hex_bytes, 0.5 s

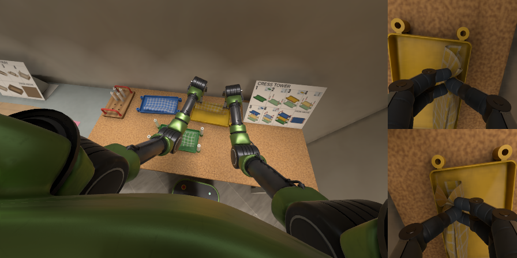R 229 741 573, 1 100 5, -26 5 -97, 0, tips 0 4 141, 12 11 144, -12 11 146. L 45 736 620, 1 100 5, 20 -5 98, 0, tips 0 0 140, 12 -10 144, -12 -12 143. Base. Camera 845, 0 89 46, 100 0 0

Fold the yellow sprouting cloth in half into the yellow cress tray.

8038B18A48587FF7FDFFF80080080080080080080080080080B74689C7B5801800FFF800800800800800800800800800800800800
